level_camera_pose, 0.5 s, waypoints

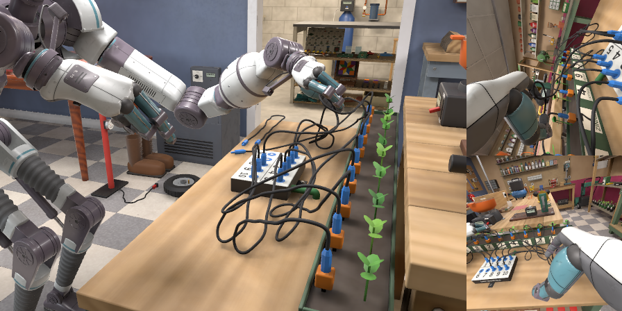R -148 213 662, 39 76 52, 81 -1 -59, 50, tips 21 9 154, 21 106 155, 9 55 93. L 249 242 898, 69 58 -43, 19 43 88, 11, tips 24 -37 134, 26 -81 136, 9 -55 93. Base. Camera 409, 0 37 93, 100 0 0
R463553415539576552581499441050t500500500i500500500m500500500 L562560475569558457519543588011t500500500i500500500m500500500 B500500500

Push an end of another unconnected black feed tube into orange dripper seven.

Rt501500500m500500499 L560557478569558457519543588011t501501500
